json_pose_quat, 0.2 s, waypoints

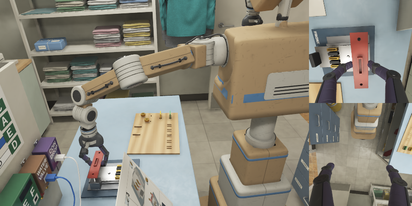R 343 -50 393, 0 0 -100, 0 100 0, 126, tips 0 -74 146, 0 74 147. L -63 725 91, -1 0 -100, 11 99 0, 32, tips 0 24 146, 0 -24 146. Base. Camera -816 527 780, 86 -6 -50, -10 -99 -5
{"right": {"position": [0.343, -0.050, 0.393], "rotation": [0.001, 0.000, -1.000, 0.001], "gripper": 0.126, "thumb": [0.000, -0.074, 0.146], "index": [0.000, 0.074, 0.147]}, "left": {"position": [-0.063, 0.725, 0.091], "rotation": [0.003, -0.056, -0.998, 0.000], "gripper": 0.032, "thumb": [0.000, 0.024, 0.146], "index": [0.000, -0.024, 0.146]}, "base": [0.000, 0.000, 0.000]}

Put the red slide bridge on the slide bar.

{"left": {"position": [-0.064, 0.726, 0.087], "rotation": [0.003, -0.052, -0.999, 0.000], "gripper": 0.017, "thumb": [0.000, 0.007, 0.140], "index": [0.000, 0.000, 0.137]}}
